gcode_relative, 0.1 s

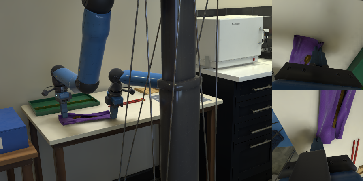R 329 -5 21, 25 -5 -97, 95 -20 26, 2. L 510 172 25, -13 3 -99, 97 -20 -14, 3. Base. Camera -932 917 568, 73 -63 -26, -66 -75 -4

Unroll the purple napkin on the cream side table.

T1 G91 G1 X0.0 Y0.0 Z0.0 A0.0 B0.0 C0.0 S0.2
T2 G91 G1 X0.0 Y0.0 Z0.0 A0.0 B0.0 C0.0 S4.2
